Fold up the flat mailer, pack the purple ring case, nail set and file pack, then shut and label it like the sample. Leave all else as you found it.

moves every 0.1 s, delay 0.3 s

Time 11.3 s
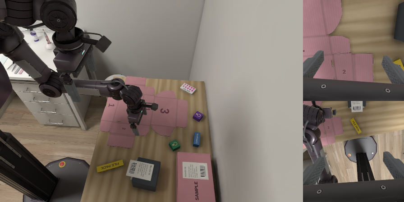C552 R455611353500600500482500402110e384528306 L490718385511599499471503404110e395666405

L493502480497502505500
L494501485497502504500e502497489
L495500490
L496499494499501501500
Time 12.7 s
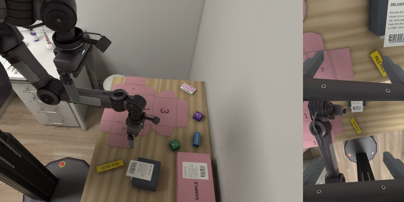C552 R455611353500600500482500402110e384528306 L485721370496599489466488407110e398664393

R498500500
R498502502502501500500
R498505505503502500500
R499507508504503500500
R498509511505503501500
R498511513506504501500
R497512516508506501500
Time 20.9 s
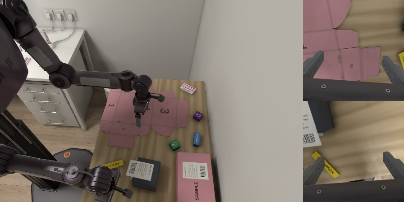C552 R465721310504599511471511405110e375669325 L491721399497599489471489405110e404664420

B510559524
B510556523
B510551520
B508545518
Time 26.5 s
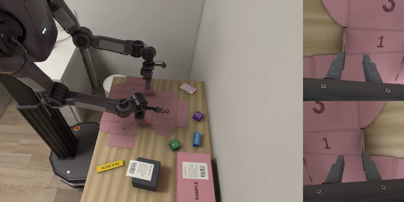C552 R491736411505596528487529405035e404667392 L497736463497596472488472405035e415661483

R502519506 L499520493
R495511502 L495511498499500499500
R494503501
hold
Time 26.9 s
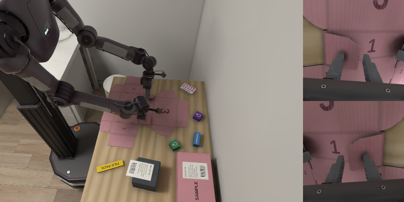C552 R493747422505592539488539409035e407667392 L497748452494592461489460409035e420659483

L498501500
hold
hold
hold
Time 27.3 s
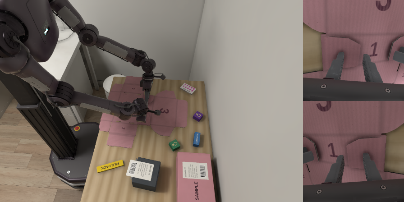C552 R492750422506592540489540409035e407666391 L496750451495591460488460409035e421658484

L499499500
R499484498498500500500 L499484501501500500500e493504501
R497463497495500501500 L497464503504500499500e481511497
R485461495493500501500e481503504 L487461510507500498500e473514497
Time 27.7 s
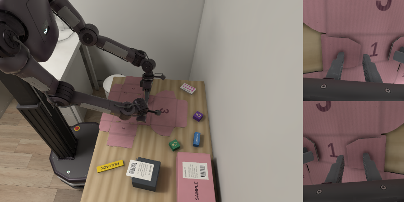C552 R492750422505592540488540409035e407666391 L496750451494592460488460409035e421657484

R470474491492500501500 L474473517509500499500
R458490486491500501500 L463488524509500499500
R452499483491499501500 L457498528509500499500
R449505481492499501500 L456505532508500499500
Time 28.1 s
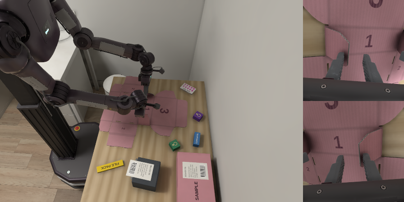C552 R488738420505595532488532406035e401667393 L493738455496594467488467406035e413662483

R449508480494500501500 L457508533507500499500
R451510479495500501500 L458509534505500500500
R452511478495500501500 L459510534504501500500
R453511478496500501500 L461511534504500500500
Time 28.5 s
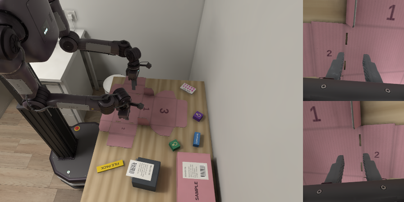C552 R467738412503598520488520403035e382670388 L474738467498598480488480403035e393669485

R454512478496500501500 L462512532504500500500
R467519485 L472519523503500500500
R483528493 L485528511502500500500
R494523498499500501500e506501485 L494523504
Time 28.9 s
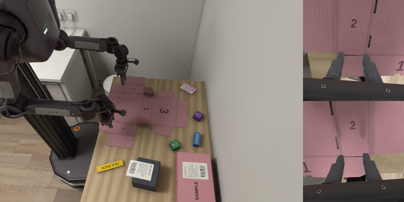C552 R446742402502599513487513402035e364666378 L456743482498599486488486402035e376670491

R499510499 L499510501
R499502499500500500500
hold
hold
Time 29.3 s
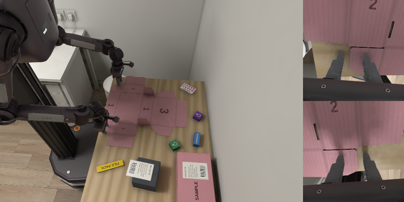C552 R440752399501599510487511401035e360664368 L450752487498599489487489401035e370669500

hold
Le502500504
Le504499508
Le505499511
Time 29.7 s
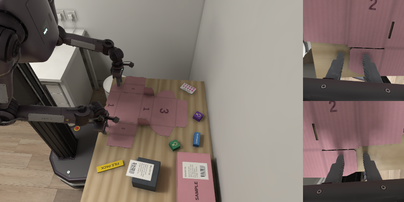C552 R439752399502599511487511401035e360664368 L450752487498599489487489401035e370669500

R499501502 L499501499e505499511
R497505506 L496505497e502499510
R496508509 L494508494500500499500e499499507
R498505509 L496505492
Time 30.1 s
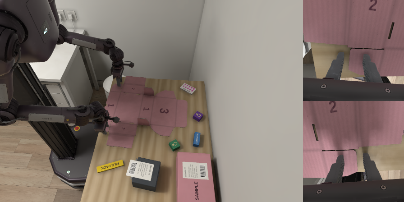C552 R439752399501599511487511401035e360664368 L450752487498599489487489401035e371669503

R500500507 L498500492
R500498505 L498498493
R500494503 L499495495
R500488504 L498489495
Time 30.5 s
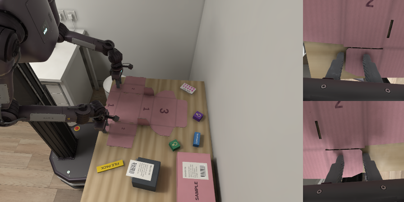C552 R439754403502599510487510401036e361665367 L449754485499599489487489401035e371668506

R500484507503500499500 L498483493498500500500
R501480510505500499500 L498480489496500500500
R501478514506499499500 L498479486494501501500
R502478519508499499500 L497479481492501501500
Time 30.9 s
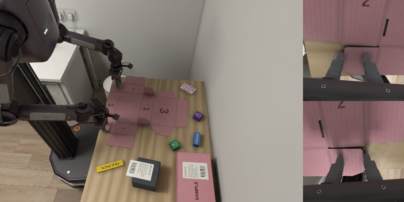C552 R439752403501600510487510401036e361664367 L449752484499599490488490401036e370668505

R503481524510500499500 L496482475490500501500
R503486530511500498500 L495487470488500502500
R504494534512500498500 L495495466488500502500e508498466
R504506535512500499500 L494506464488500502500e504499485
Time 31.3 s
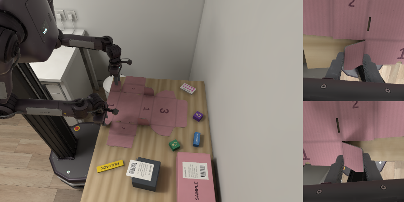C552 R439741408502598518487518402037e357664375 L448741479498598482487482402036e369669494

R504517533510500499500 L495517465489500502500
R503529526508500500500 L496529471490500503500
R501538516506500501500 L497537482493500502500
R505526513 L501528489495501500500
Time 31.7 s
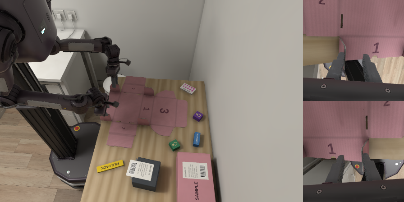C552 R441736422506594533488533406033e356663387 L447736466497595468487468406033e371668479

R500518505502500499500 L498519496
R497509501 L497509499
hold
hold
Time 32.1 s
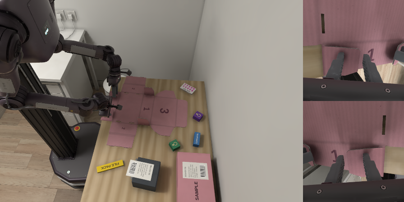C552 R443748429505592539488539409035e360665387 L446748458494592461488460409035e371670485

hold
hold
hold
hold
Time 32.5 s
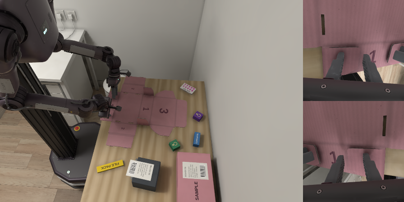C552 R442750429506591540489540409035e361665386 L446750458495591460488460409035e371669487

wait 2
R500494499499500500500 L500493500501500499500
R501474498496500500500 L502473501505500499500
R500458497493500500500 L507458502509500499500
R497461494491500499500 L520462502510499498500
R496473492490501496500 L534474502511500497500
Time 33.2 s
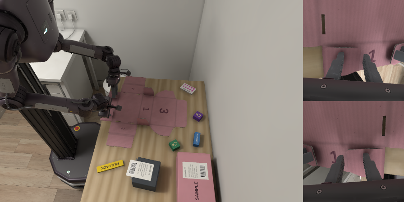C552 R442748429505592539488539409035e361665386 L446748458495592462488461409035e371669486

R496487491490502492500 L547485502511500497500
R495496491490502490500 L553493503511500497500
R493500490490501490500 L555496503510500497500
R491501489490501489500 L554498505509500497500
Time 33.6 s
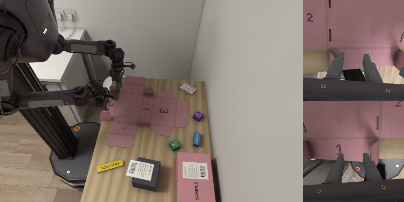C552 R441733426510596525488526404035e356664379 L457734459499597477487477404035e375669482

R490502488490502489500 L553500506508499497500
R490502487490502489500e554492467 L553502507506499497500
R490501488490502489500e552497487 L552503507505500497500
R490501489490502491500e543502502 L546502507504500498500
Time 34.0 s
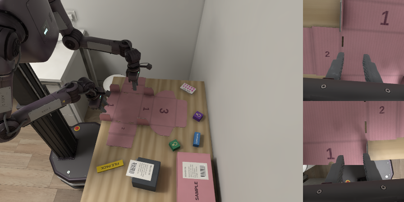C552 R439733421526596510490513401035e368661349 L482733461502600492487492401035e396668490

R493500493494501495500 L526500505503500498500
L506499501
R496500501
hold
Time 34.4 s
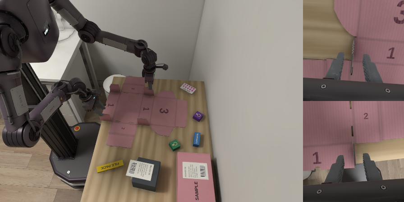C552 R436734416540592496488501401035e390659341 L504734465505600499487500401035e419660494

hold
L500500500
L501500500
R499500501 L500500500
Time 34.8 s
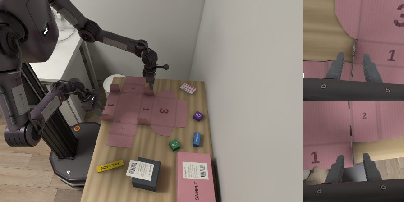C552 R435734416541591495488500401035e392659341 L503734464506600500487501401035e420659494

hold
R499499501
hold
R499499501500500500497 L499500500500500500497
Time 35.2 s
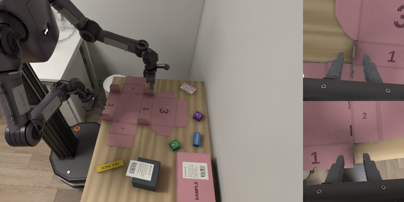C552 R436734416540591495488500401035e392659341 L504734464506600500487501401035e421659494

R499503501 L499506501
R498509501499501500500 L498514501499500500500
R497512501499501500494 L497519501
R497512501500501500482 L497519501
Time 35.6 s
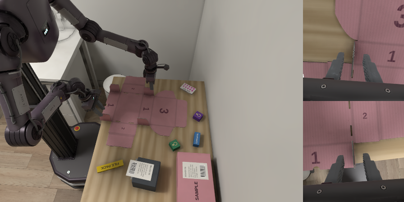C552 R436734416540591495488500401035e392659341 L504735464506600500487501401035e421659494

R498509501 L498514500500500500482
R499505501500500499500 L499507499
hold
hold
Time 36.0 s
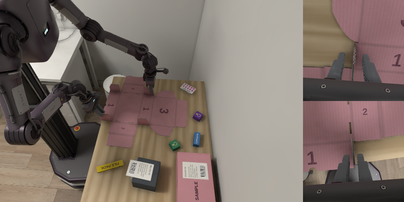C552 R435739416540591494486499401014e390660343 L503743465505600499487500401025e422658494

R499499501500500500486 L498499499500500500486
hold
hold
R501499501501500504500 L498498501499500497500
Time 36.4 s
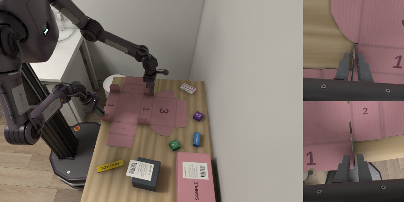C552 R435740416541591494486500401007e390661344 L503744464505600499487500401007e423657493

R505497501502500511500 L496496501498500491500
R507496500502499514500 L494495502498500488500
R508496500502499514500 L493495502498500487500
R509496499503500515500 L493495502498500487500
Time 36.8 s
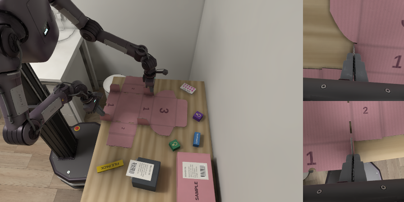C552 R436740417536593495486500401002e388661344 L503744464509600499487500401002e422658494

R509497498503501515500 L493496501498500488500
R509498498502501514500 L493496501498501488500
R510498498502500514500 L492496500498501487500
R511499498502500511500 L492496500497500486500
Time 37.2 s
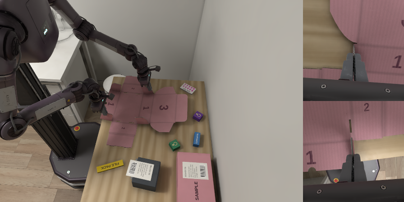C552 R440738416512599498487499401002e372663353 L501741465528596497488500401002e409664503

R513500499501501505500 L491496500497501485500e484496526
R516502498501501502500 L490497500498501485500
R518503498501501500500 L488498499498501485500
R520505498 L487498498497502486500
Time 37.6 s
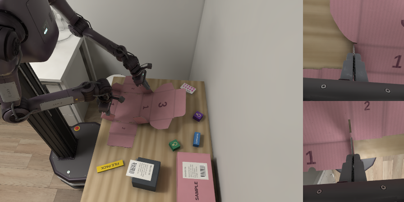C552 R443737415493600500488499401002e368667372 L498739465547588494488500401002e400665514

R521508499 L486499497497503486500
R521512498 L486500496498503487500
R520516498 L484501497498503487500
R518520498 L482503497498503489500
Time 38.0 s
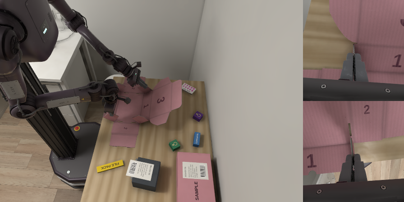C552 R449737414489599500489499401003e373669378 L494737467568573493489500401002e394663522

R515523498 L480505498499503492500
R511524499 L478508497499503496500
R508521499 L477511498500502500500
R506515499 L476515499500502501500
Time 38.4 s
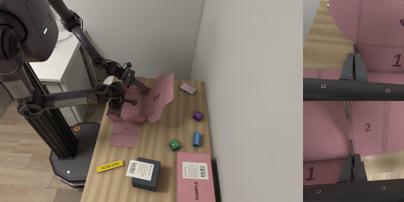C552 R458740413490599501489500401003e379670381 L490737467583556491489500401003e387663523

R504510500 L475519499500502501500
L477521499501502502500
R501505500499501498511 L483520498501502504500e499501499
L489516498501502504500
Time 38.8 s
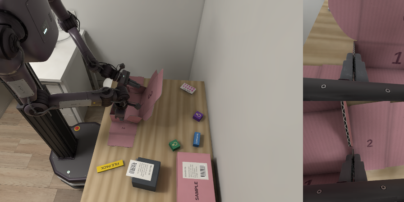C552 R461746413490599501488500401003e384670383 L484738468587549490488500401003e383663523

R500504500
hold
hold
L497508498
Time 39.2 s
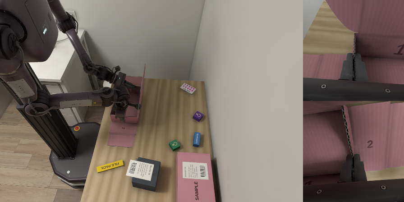C552 R461746413490599501487500401003e385670383 L478742468587547490488500401003e381664522

R501499499500500498513 L497508498
hold
R500499500500500500509
R500498500
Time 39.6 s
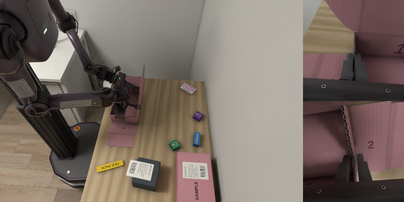C552 R461747413491600501487499401021e384670382 L478743468587548490488500401002e381664522

R500497500
R499492499500500499500
R499485498501500498500
R499475495502500495500
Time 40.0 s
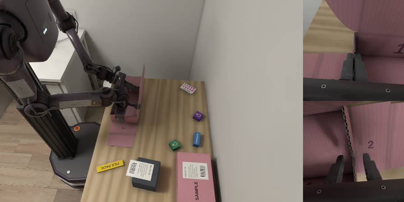C552 R461747413491600501487500401036e384670382 L478743468587548490488500401002e381664522

R498465490503500493500
R497470478503499494500
R496486464503497497500
R496499455503496500500
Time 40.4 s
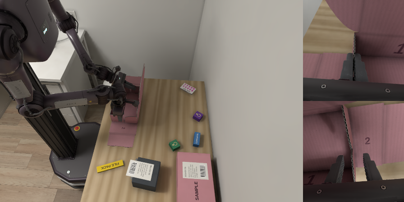C552 R461738412497600503487502401036e380670381 L478743468587548490488500401002e381664522

R495506451503496501500
R495509452502496501500
R495512455502496501500
R496517465502497500500
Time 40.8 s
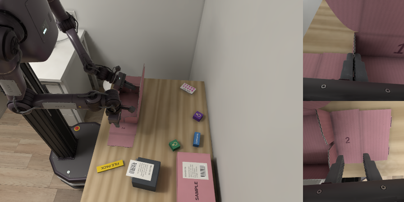C552 R459733396500600508492508401036e370668384 L478743468587548490488500401002e381664522

R497525478501498500500
R499531489
R500534496
R500526499
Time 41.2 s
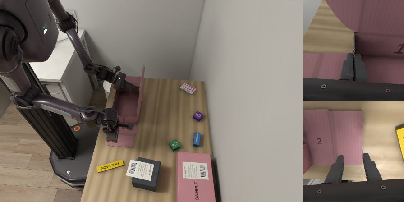C552 R457738380499599511496511401036e371668391 L478743468587548490488500401002e381664522

R500511500
R499502500
hold
hold
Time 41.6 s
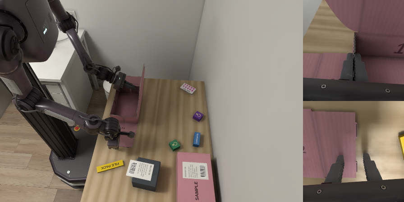C552 R457751377499599511497511401036e375669387 L478743468587548490488500401002e381664522

hold
hold
R500500499
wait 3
Re500501494
Re500501489
Re501501488
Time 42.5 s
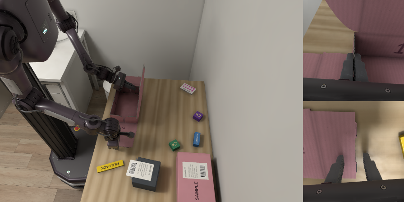C552 R457752377499599511497511401036e375669387 L478743468587548490488500401002e381664522

Re501501488
R501503501500499500500
R503508503500497501500
R504508506501497501500
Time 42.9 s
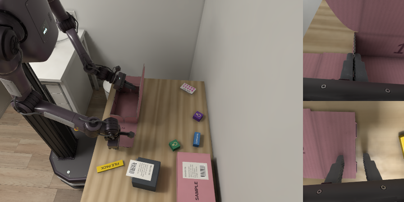C552 R457752377499599511497511401036e375669383 L478743468587548490488500401002e381664522

R503503507
R503502510501499499500
R502502512
R501501511501499498500
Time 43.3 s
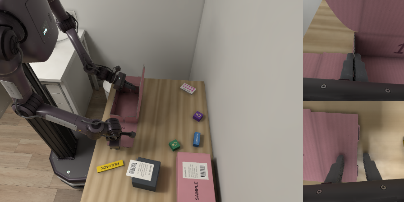C552 R458754378497599511500511401036e377670380 L478743468587548490488500401002e381664523

R500499508501499495500
R500496508502499493500
R501495508502499492500
R501495508502499491500e484496495
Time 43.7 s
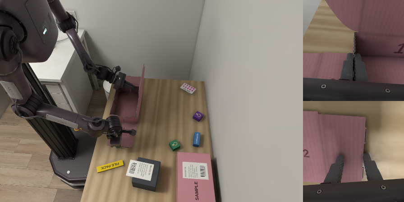C552 R459754380499599510500510400037e376670379 L478743468587549489488500401002e381664523

R501496507502499490500e483495495
R501495507503501489500e481495496
R502492509504504487500e478494497
R503490511507507489500e481494505
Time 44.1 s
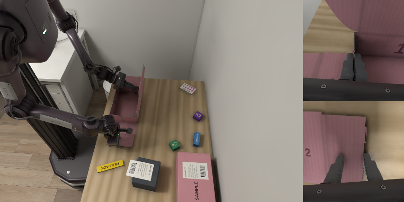C552 R459753381510599510501510401037e370668377 L478743468587549490488500401003e381664523

R503488512509509493500e490497517
R503488513511510497500
R503488515513510499500
R505484522513505500500
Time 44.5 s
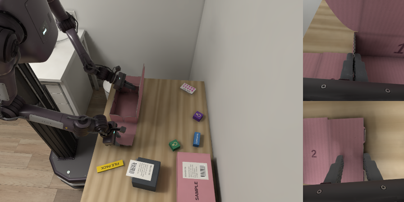C552 R459750381525596512497513401037e362666375 L478743468587549490488500401002e381664523

R507478531512496502500
R507475535509491504500e523505518
R505474534505488504500e522505506
R502475533502489504500e518505500
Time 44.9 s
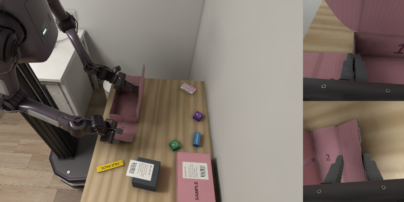C552 R460744384531593521483527405038e361666386 L478743468587549490489501401003e381664523

R502475533501493502500e511503502
R503477535e505501501
R504480538e502500501
R504488539501500500500e501500497
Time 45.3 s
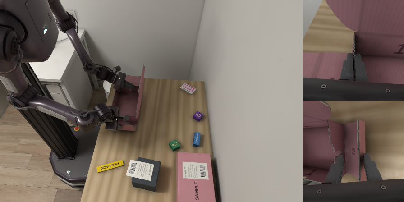C552 R462732400521592534495536407036e370668389 L478743468587549490489500401002e381664523

R504497539e501501489
R504506537
R503514534
R502515524
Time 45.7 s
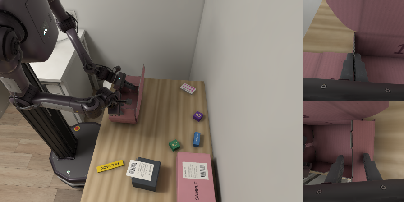C552 R464724416519592535497536407036e371668389 L478743468587549490488500401002e381664523

R500507511
hold
R499500501
hold
